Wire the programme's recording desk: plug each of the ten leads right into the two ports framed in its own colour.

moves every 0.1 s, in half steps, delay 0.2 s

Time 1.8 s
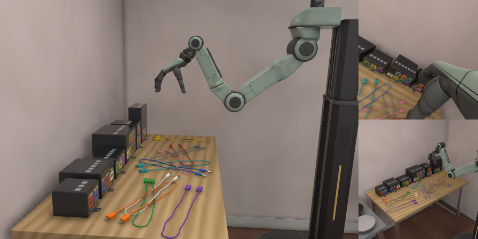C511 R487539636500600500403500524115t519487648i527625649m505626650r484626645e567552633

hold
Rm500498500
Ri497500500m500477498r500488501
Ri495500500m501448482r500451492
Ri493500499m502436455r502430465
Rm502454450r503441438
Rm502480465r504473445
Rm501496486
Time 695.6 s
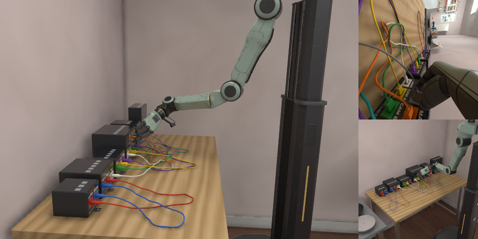C511 R445601626422563500500500400001t523545647i521577651m508555575r487552567e563538627

R476498510500494500500
R476498510501494501500
R476500507501494501500
R482500504500494500500
R483500506500496500500
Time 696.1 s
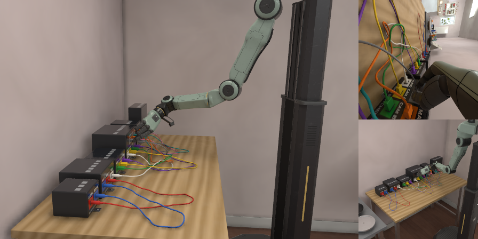C511 R444600626422563497504500400001t523545647i521577651m508555575r487552567e561537629

R482500504
R482500504501502501500
hold
R480500503501500501500
hold
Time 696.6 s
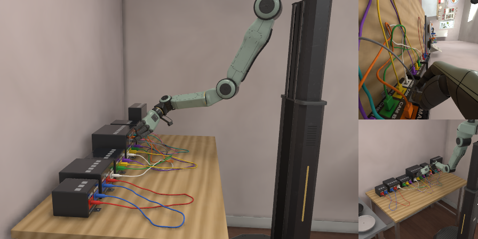C511 R444601626423564494507499400001t523546647i521577651m508555575r487552567e558536630

hold
R483500503500502503500t502535483i509453477
R487500501500506503500t501533484i508454478
R492500500501508501500i508455478
R494500500501508501500t501532485i508456479
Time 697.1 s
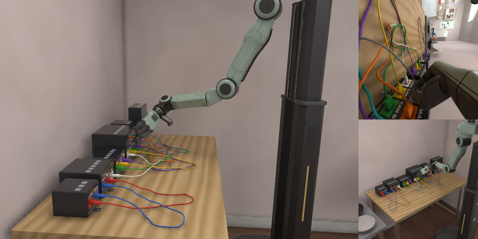C511 R444601626423563494507499400001t523545647i521577651m508555575r487552567e559537630

R497500500500508503500
R500500500500506503500t502532485i508457480
R503500500
R504500501500502500500
Ri508459481
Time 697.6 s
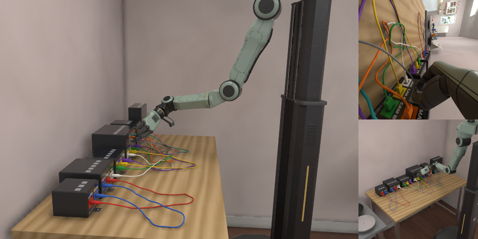C511 R444601626422563499502500400002t522544647i521576651m508555575r487552567e562538628

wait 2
Rt502517494i504478493
Rt501500500i500499500
Rt500499500i500501500
hold
Rt500500499i500499499
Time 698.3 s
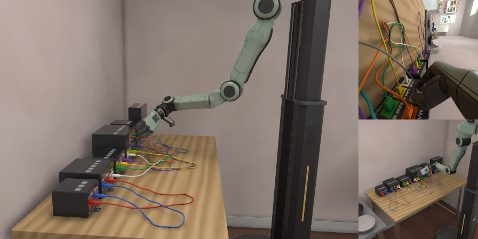C511 R445601626422563499501500400005t522543648i521578652m508555575r487552567e563538628

R501500499t500499500i500499500
Rt500495500i500503499m500500501r500500501
Rt499491501m500500502r500498506
Rt498492501m500500507
Ri500500499m500498510r500499506
R501500499i500498500m499500507r500499506
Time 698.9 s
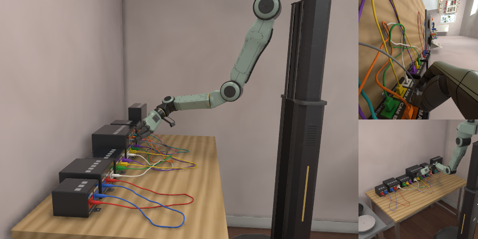C511 R445601626422563499501500400011t521538648i520581651m508554576r487551569e563539627

R506498500i500498500m500498506r500499506
R513494499m500499504
R521488499m500499504r500499502
R533478499
R544460498r500500501
